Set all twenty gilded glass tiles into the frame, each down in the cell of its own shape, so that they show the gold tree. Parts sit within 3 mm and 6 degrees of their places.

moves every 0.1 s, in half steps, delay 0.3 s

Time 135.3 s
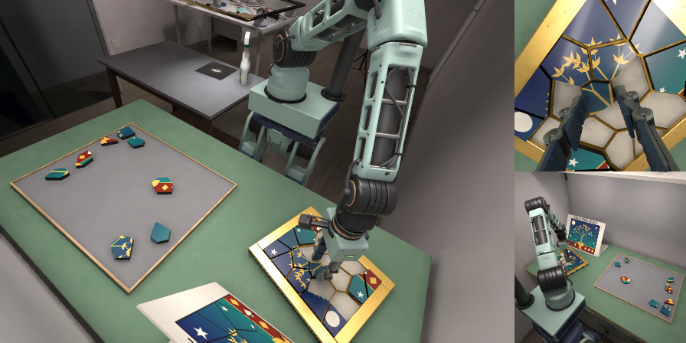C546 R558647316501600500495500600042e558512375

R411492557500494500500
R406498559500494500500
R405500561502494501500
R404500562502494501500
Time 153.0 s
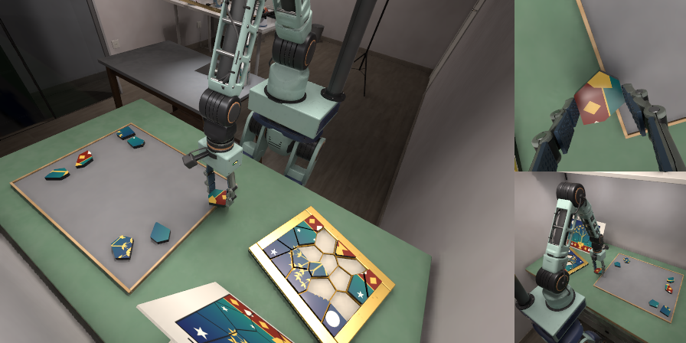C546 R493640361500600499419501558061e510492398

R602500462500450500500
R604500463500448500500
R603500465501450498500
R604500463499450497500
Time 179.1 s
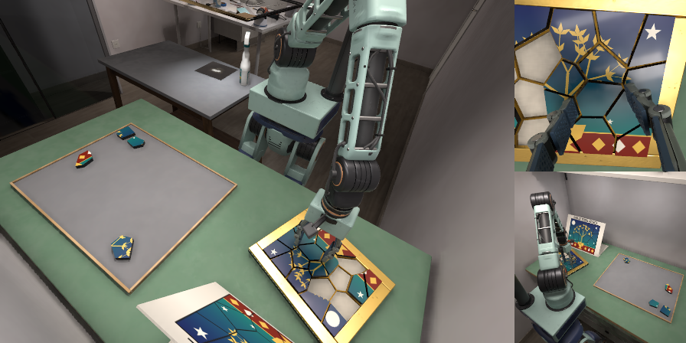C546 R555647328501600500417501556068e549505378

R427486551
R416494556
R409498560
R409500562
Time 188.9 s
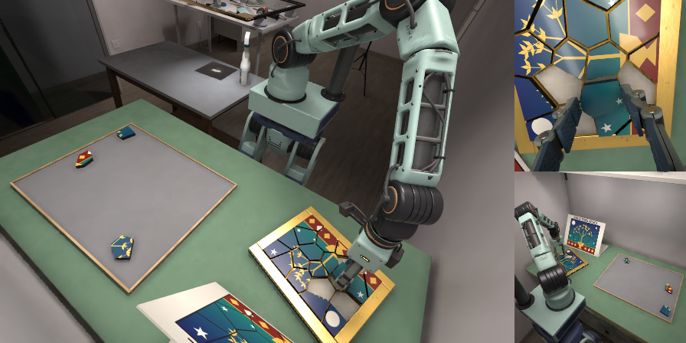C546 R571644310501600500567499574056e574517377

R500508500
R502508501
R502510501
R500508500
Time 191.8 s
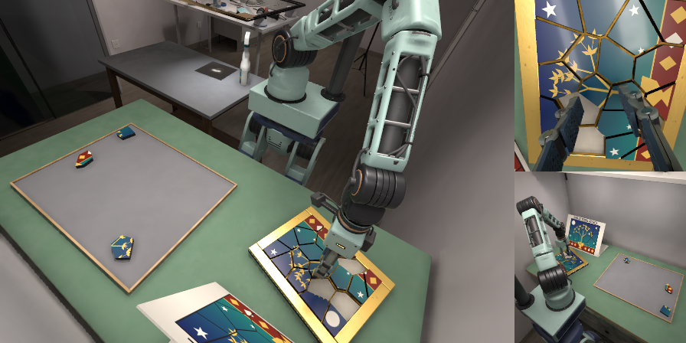C546 R556642317501600500552500585050e564510378

R400500547502464501500
R400500547502462501500
R398500546500462500500
R400500547500464500500
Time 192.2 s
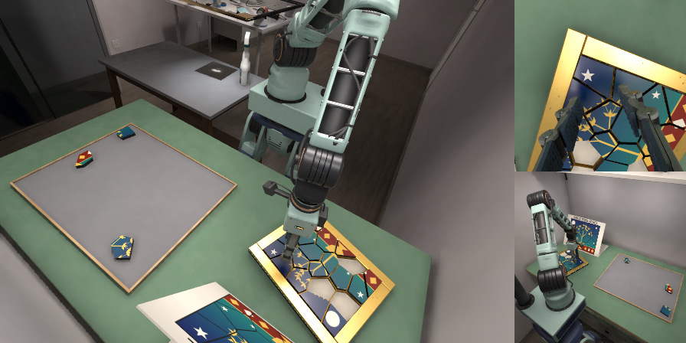C546 R534642327501600500526500596050e549503380

R397500548499464502500
R401500545499464502500
R399502549502462501500
R400500547502462501500
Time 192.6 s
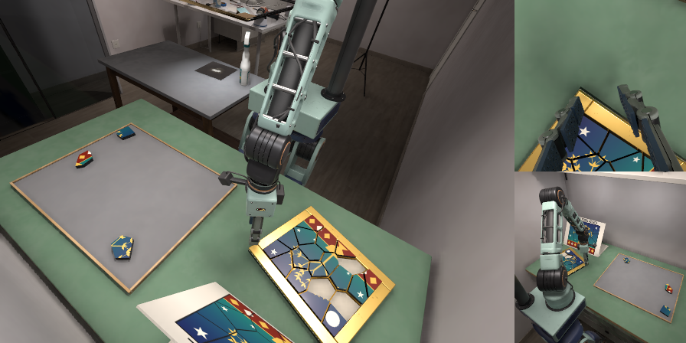C546 R512642337501600500498500600050e532499383

R400500547500464500500
R400500547500464500500
R397500548499464502500
R400500547499464502500
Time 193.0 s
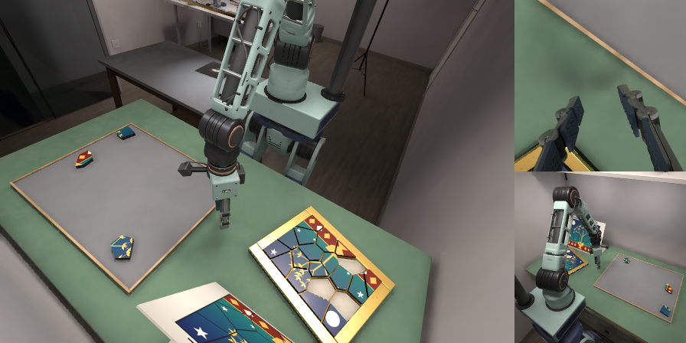C546 R490642347501600500470501595050e516498388

R399500549500462500500
R402500548502462501500
R399500549502462501500
R399500549500464500500
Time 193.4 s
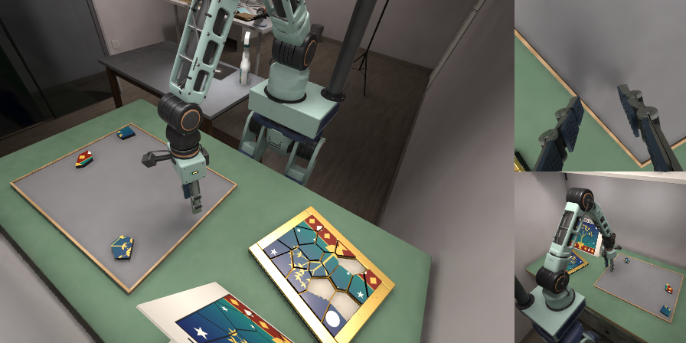C546 R468642357501600499445502584050e500499395

R399500549499464502500
R400500547499462502500
R403500546500464500500
R400500547500464500500
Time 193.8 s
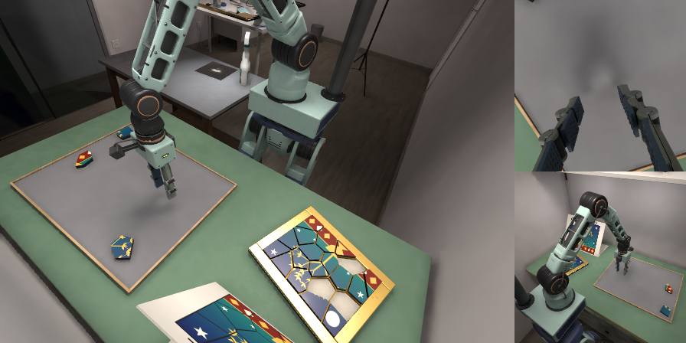C546 R447642368501600499424502565050e486502403

R399500549499462502500
R399500549501462503500
R400500547501464503500
R400502547499464502500
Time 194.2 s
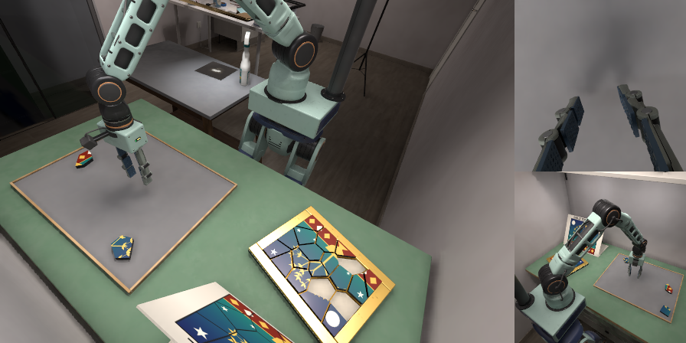C546 R425642378502600499409502541050e474508413

R400504547500464500500
R402506548500462500500
R403508546499462502500
R409512542499466502500
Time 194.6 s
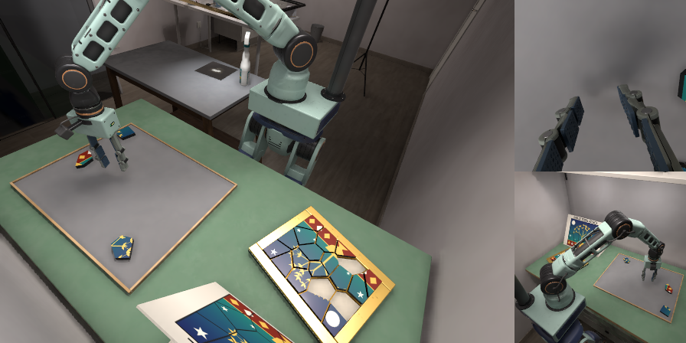C546 R403642388501600499401501514050e463518422

R417512538501470503500
R442510527501480503500
R465506515499488502500
R484502506
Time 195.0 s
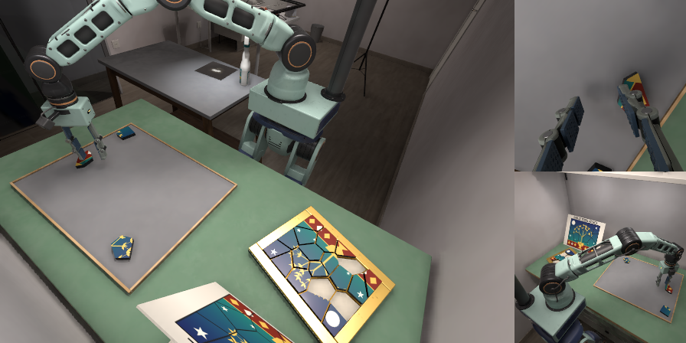C546 R381643398502600499401502486050e453535428

hold
hold
hold
R499510497
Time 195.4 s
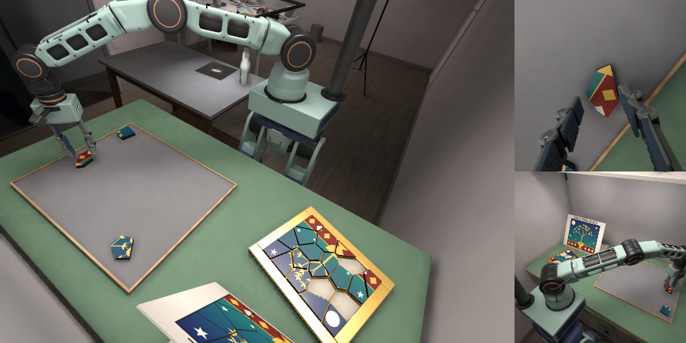C546 R373645402502600499403502475050e450546429

R497518497
R497520497
R498516499
R500512500
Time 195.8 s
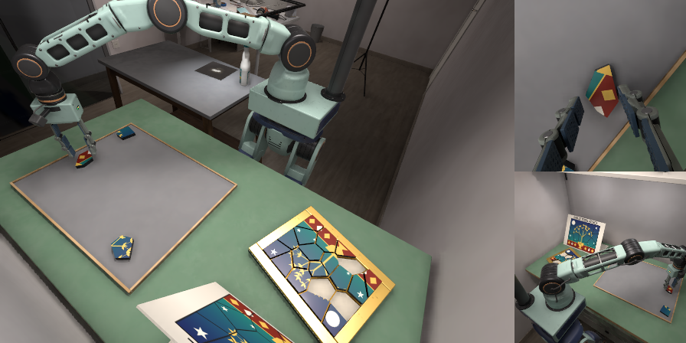C546 R373645402501600499403501476050e450546429

R500508500
hold
R500500500
hold
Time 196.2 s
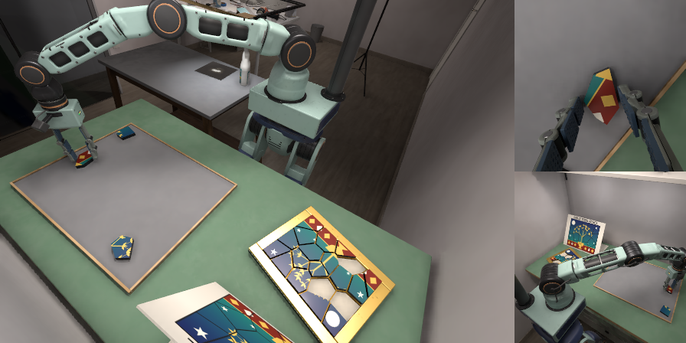C546 R372649402501600499403501476050e450549428

R500500500499500502487
R500500500
hold
hold
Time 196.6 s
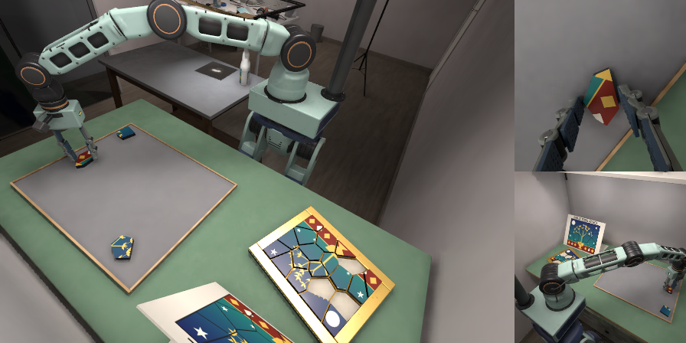C546 R372650402501600499403501476050e450549428

R500496500
R500490500
R503478499
R508468497501502498500
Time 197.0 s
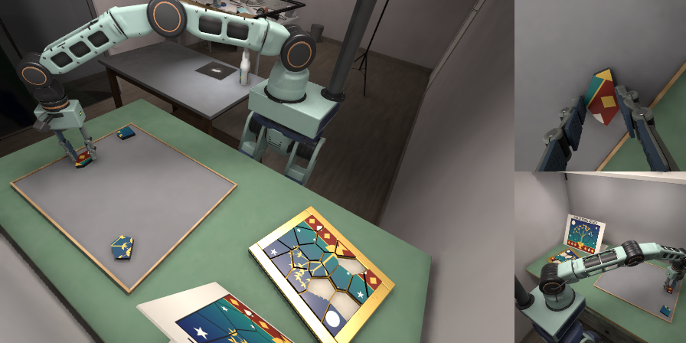C546 R372650402500600499403500476042e450548429

R525462489501506498500
R548464480500512500500
R570470470500518500500
R588482465501524498500
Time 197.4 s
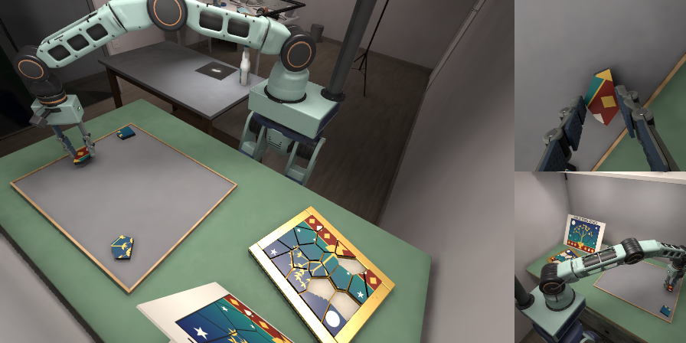C546 R374644401501600499403501477042e450545429

R597494460501526498500
R602498458501526498500
R601500460499526497500
R601500460499526497500
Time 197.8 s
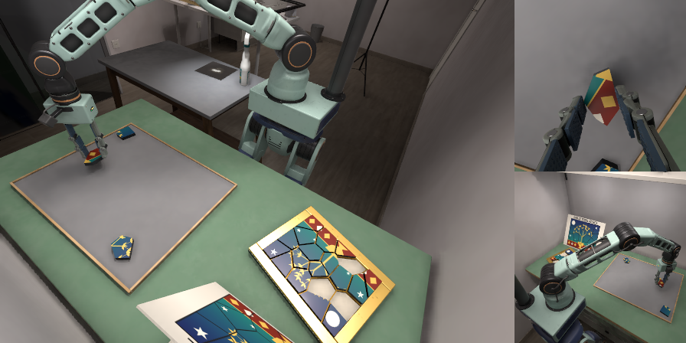C546 R390639394500600499400500492042e457526427

R601500460501526498500
R599498459501526498500
R600500457501528498500
R602500458500528500500
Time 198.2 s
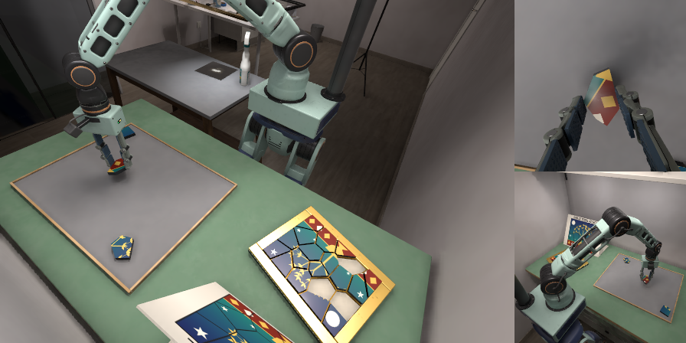C546 R412639386500600499401501512042e467512421

R602500458500526500500
R599498459499526497500
R600498457499526497500
R600500457501526498500
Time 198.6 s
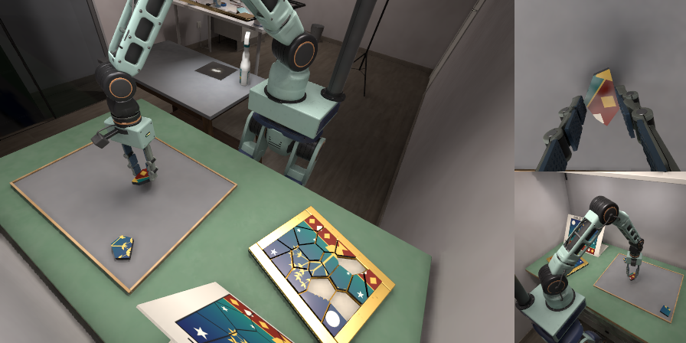C546 R432639378500600499405500530042e478503414

R602500458501526498500
R599500459501526498500
R602498458498526499500
R602500458500526500500
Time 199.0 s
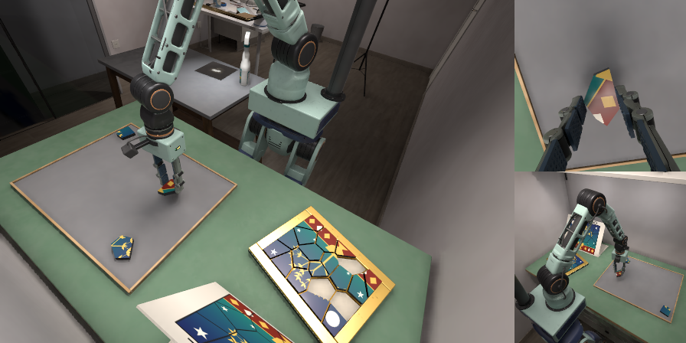C546 R457639368500600499414501550042e490498406

R602500458500526500500
R600500457501526498500
R602498458499526497500
R602498458501526498500
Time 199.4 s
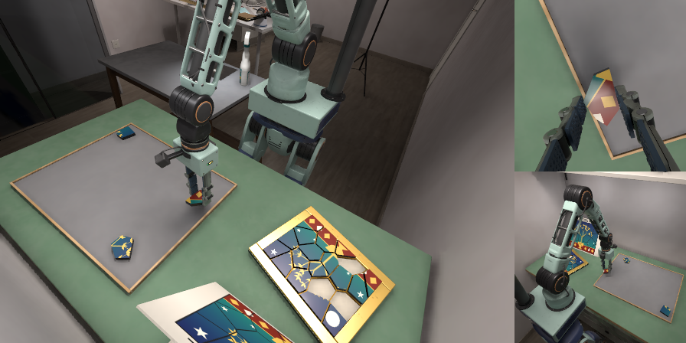C546 R479639359500600499425501567042e503495398

R602500458500528500500
R600500457500526500500
R599500459499526497500
R602500458499526497500
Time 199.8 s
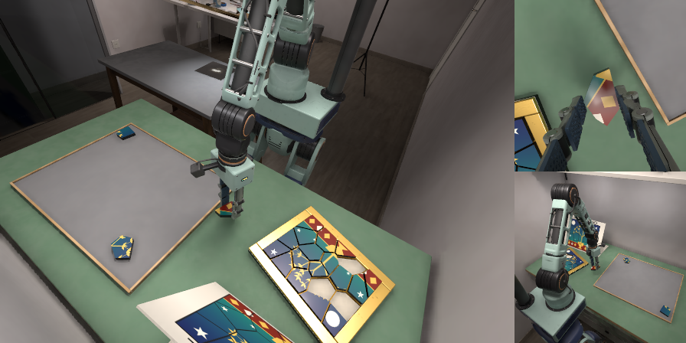C546 R501639350501600500440501580042e518494392

R601500460500526500500
R601498460500526500500
R602498458500526500500
R602500458500526500500
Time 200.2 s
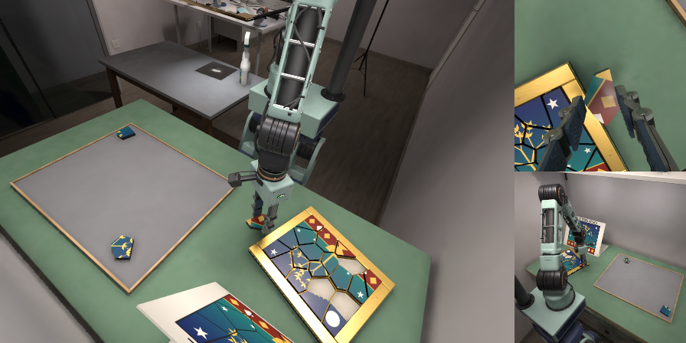C546 R523639341501600500458501591042e532495387

R601502460498526499500
R601500460498526499500
R604502459499528497500
R603508456498528499500
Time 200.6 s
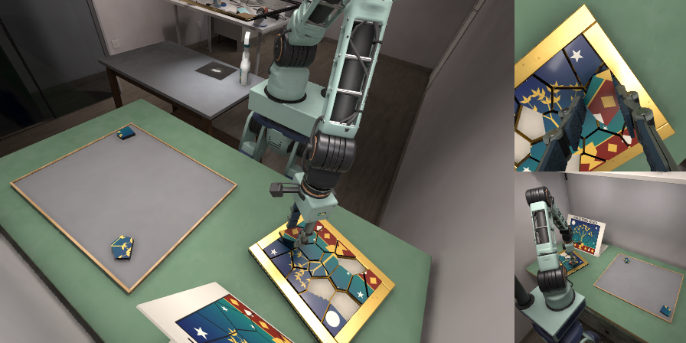C546 R545639332500600501477500597042e548498384

R597512460498524499500
R591514464498522499500
R574514472498520499500
R548510480498514499500
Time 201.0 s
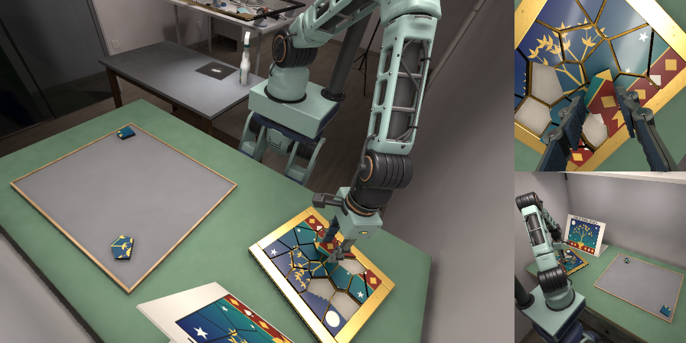C546 R567641324501600500497500600042e563504383

R527506488
hold
hold
R498498499500500500500
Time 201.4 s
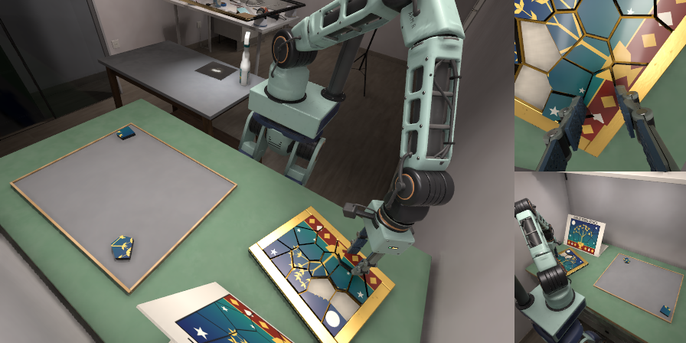C546 R581643318501600500510500600042e573512381

hold
hold
R499502502
R498506504500502500500
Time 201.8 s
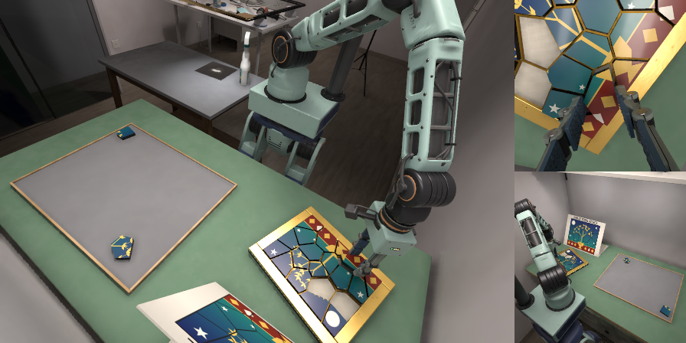C546 R582644318501600500510500599042e573512381

R499508502
R499508502
R500508500
R500508500
R500508500
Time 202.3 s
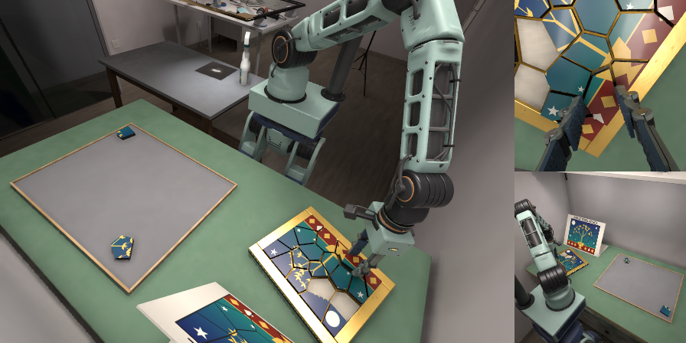C546 R581645318501600500511500599042e573513380

R500508500
R500506500
hold
R500500500
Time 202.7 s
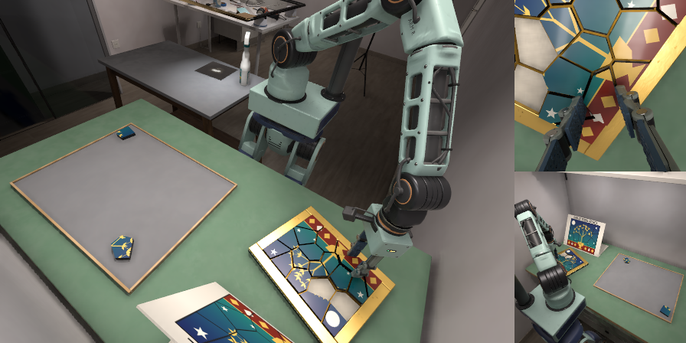C546 R581646318501600500511500599042e574514380

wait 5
R500500500500500500514
R500500500500500500505
hold
hold
hold
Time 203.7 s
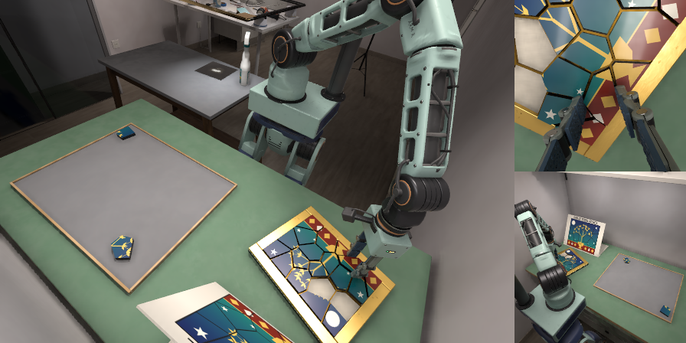C546 R581647318501600500511500599043e574514380

R500496500
R497490503
R488482508500496500500
R476480515502490501514
R454480530500484500500
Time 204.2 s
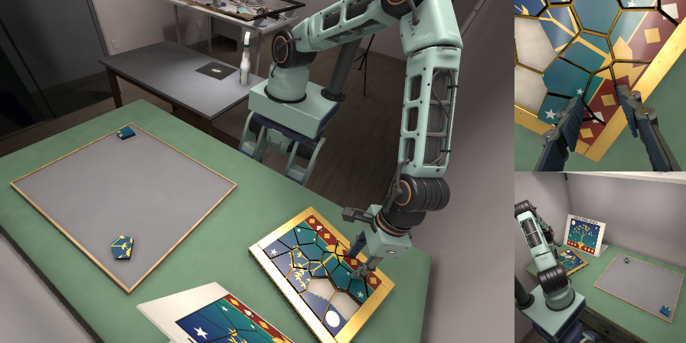C546 R581647318501600500511500599048e574514380

R432484544500476500500
R418490551500470500500
R411498557502466501500
R408502558502466501500
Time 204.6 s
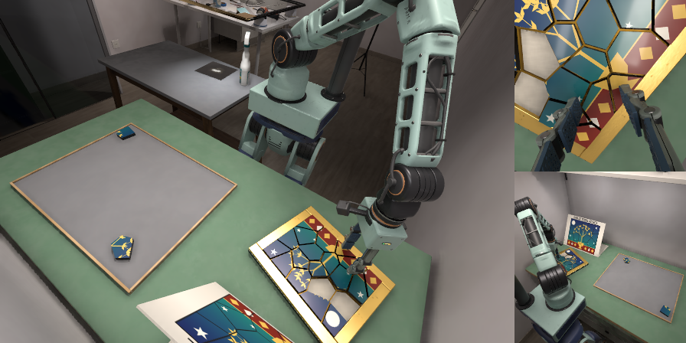C546 R576643322501600500504500600060e570509382

R409500560502466501500
R409500560502466501500
R408500558502466501500
R408500558502466501500
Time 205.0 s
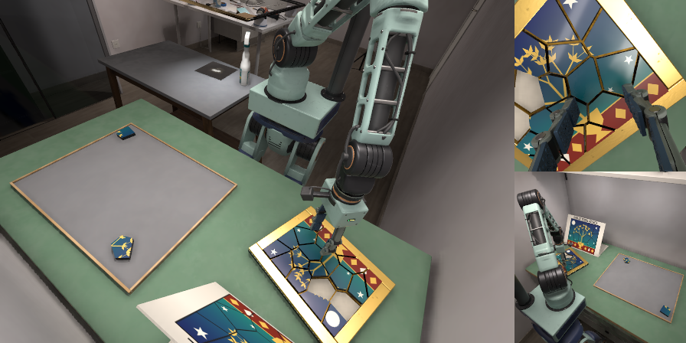C546 R560642332501600500483501598062e557500385

R409500560500468500500
R410500558500468500500
R408500559502466501500
R408500558502466501500
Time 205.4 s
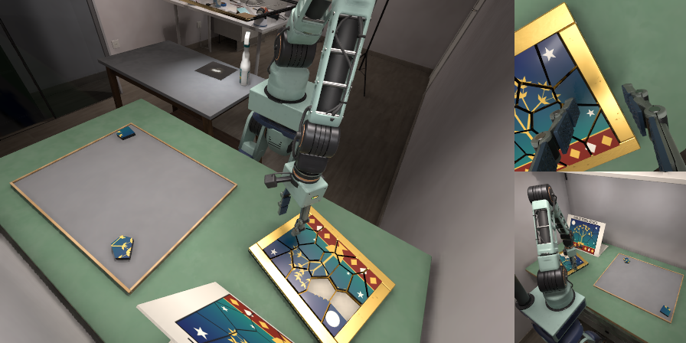C546 R537642346501600500455501589061e542494388

R408502559502466501500
R408502559500466500500
R408500559500466500500
R408498559499466502500
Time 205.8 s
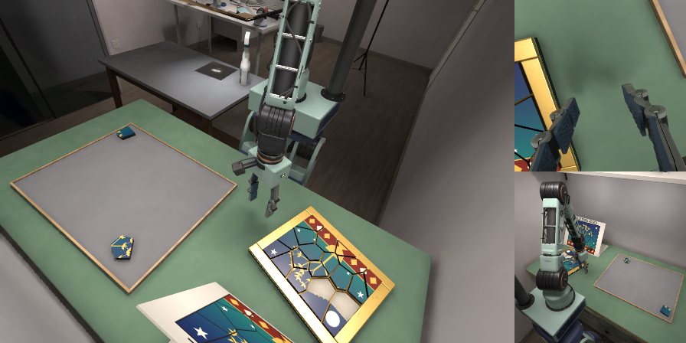C546 R520641357501600499436501577061e526491393

R409500562501466503500
R409500560501466503500
R410500558502466501500
R408500559502468501500
